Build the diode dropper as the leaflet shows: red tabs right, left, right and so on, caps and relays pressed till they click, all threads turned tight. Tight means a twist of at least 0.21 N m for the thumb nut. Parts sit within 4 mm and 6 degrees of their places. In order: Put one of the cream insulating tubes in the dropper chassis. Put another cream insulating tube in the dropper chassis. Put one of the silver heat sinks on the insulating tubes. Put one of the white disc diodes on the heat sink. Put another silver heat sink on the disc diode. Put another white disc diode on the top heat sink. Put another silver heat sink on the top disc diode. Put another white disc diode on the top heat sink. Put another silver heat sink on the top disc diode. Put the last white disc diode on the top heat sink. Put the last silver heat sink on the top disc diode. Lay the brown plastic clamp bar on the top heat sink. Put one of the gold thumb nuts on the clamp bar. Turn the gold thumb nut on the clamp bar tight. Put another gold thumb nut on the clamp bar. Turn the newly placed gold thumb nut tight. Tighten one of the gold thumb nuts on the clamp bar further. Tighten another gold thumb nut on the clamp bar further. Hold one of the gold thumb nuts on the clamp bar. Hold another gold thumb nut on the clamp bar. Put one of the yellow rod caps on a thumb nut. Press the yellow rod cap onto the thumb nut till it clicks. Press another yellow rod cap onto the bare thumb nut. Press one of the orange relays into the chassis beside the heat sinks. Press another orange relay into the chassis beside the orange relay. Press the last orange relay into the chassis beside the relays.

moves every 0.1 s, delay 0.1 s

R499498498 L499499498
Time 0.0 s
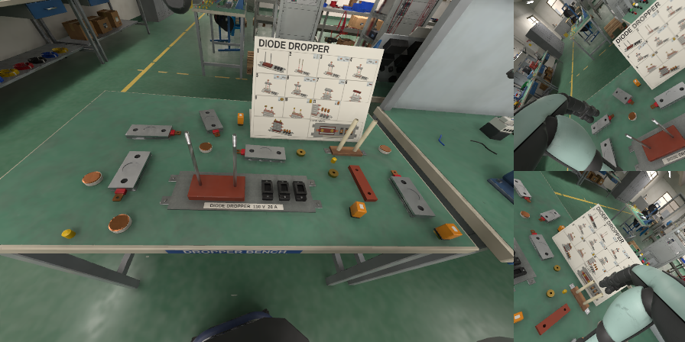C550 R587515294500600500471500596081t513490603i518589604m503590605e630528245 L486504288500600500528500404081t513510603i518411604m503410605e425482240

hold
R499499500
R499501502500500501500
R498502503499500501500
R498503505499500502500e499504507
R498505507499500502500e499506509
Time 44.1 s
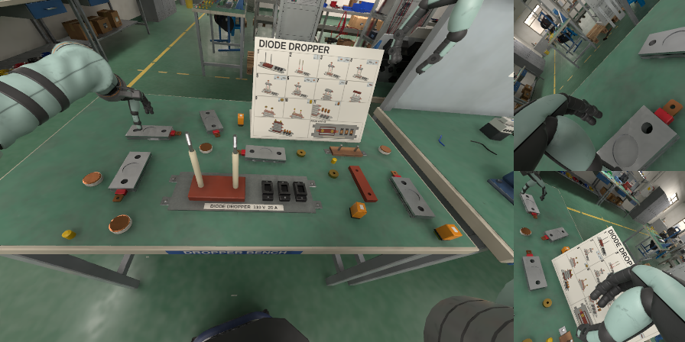C550 R564520328500600500452500588032t513517605i520562605m505562605e619520267 L419585366500600500507500400075t513505604i520417605m505417605e408546269

L499514499
L500517499
L500517499
L499514498
L499511497
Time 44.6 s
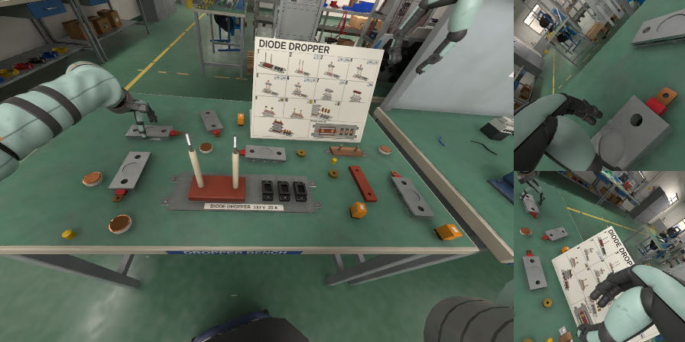C550 R564520328500600500452500588032t513517605i520562605m505562605e619520267 L419594366500600500507500400075t513505604i520417605m505417605e409551269

L500506498
L500502498e503499502
L500500498
hold
hold
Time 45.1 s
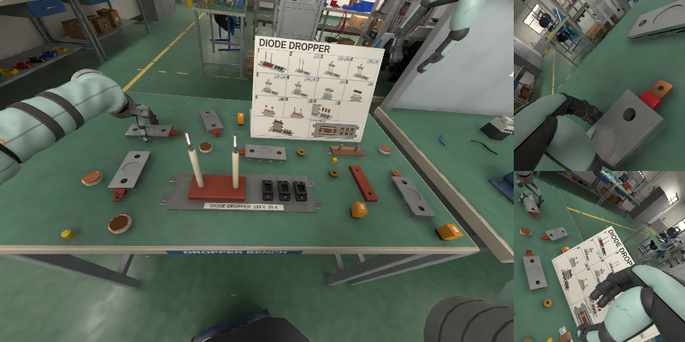C550 R564520328500600500452500588032t513517605i520562605m505562605e619520267 L419597366500600500507500400075t513505604i520417605m505417605e409551269

Lt500497500i500501500m500501500
Lt500494500i500504500m500505500
Lt500494500i500504500
Lt500494500i500504500m500505500
Lt500494500i500504500m500505500
Lt500494500i500504500m500505500
Lt500494500i500504500m500505500
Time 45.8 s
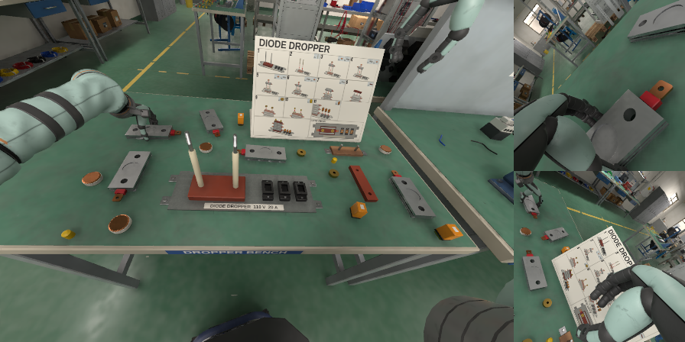C550 R564520328500600500452500588032t513517605i520562605m505562605e619520267 L419597366500600500507500400062t513497604i520422606m505423605e409551269

Lt500499500i500504500m500505500
Li500504500m500500499
Li500504500
Lt500490500i500502500m500504499
Lt501478498i500508500m500510499
Lt502468494i499513499m500515498
Lt502468494i499515499m500515498
Lt502468493i499516498m499517497
L500494498
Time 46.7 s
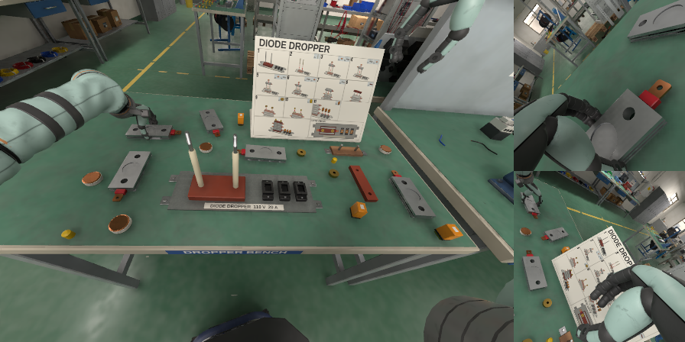C550 R564520328500600500452500588032t513517605i520562605m505562605e619520267 L419597366500600500507500400052t513492604i520427605m506427605e409551269

L500487498
L503477495
L507469491
L514464485500501500500
L522462479
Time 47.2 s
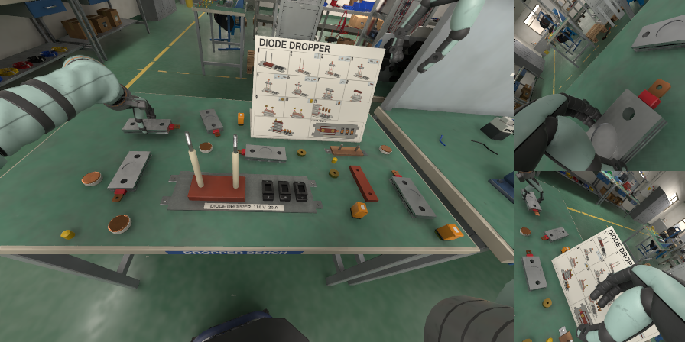C550 R564520327500600500452500588032t513517605i520562605m505562605e619520267 L421589365500600500507500400052t513492605i520428605m505428605e407547268

L527462475
L530463472
L532463471500501500500
L532464472
L532464472499501499500e502477496
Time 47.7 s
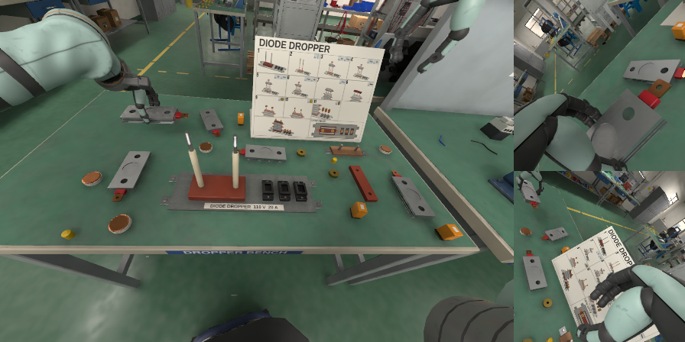C550 R564520328500600500452500588032t513517605i520562605m505562605e619520267 L435570352499600501506501400052t513492605i520428605m505428605e401536263

L532464471e505475497
L532463471499501499500e507475497
L532463471e510474498
L533466471499501500500
L534469470
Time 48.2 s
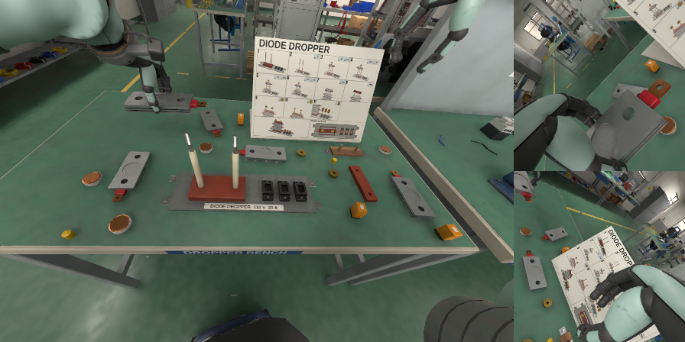C550 R564520328500600500452500588032t513517605i520562605m505562605e619520267 L453551337500600501505501400052t513492605i520428605m505428605e402522260

L536475469500501500500
L537481467
L534488469499501499500
L531494472
L526499476499501500500
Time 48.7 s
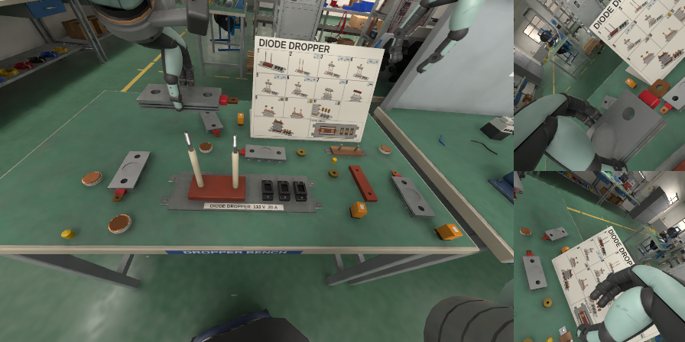C550 R564520328500600500452500588032t513517605i520562605m505562605e618520267 L472540321500600501503501400052t513492605i520428605m505428605e409510259

L521502480500501500500
L514505486
L507507492
L502504496
L500500498
